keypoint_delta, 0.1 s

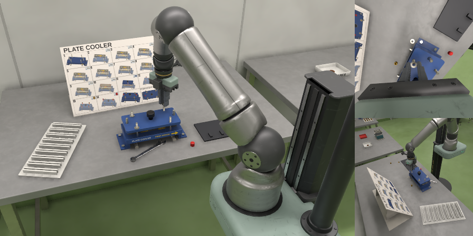R -43 728 1157, 0 100 0, 77 0 -64, 17. Camera 856, 1 57 82, 100 -2 0

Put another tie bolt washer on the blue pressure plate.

R500505500513500489487500511
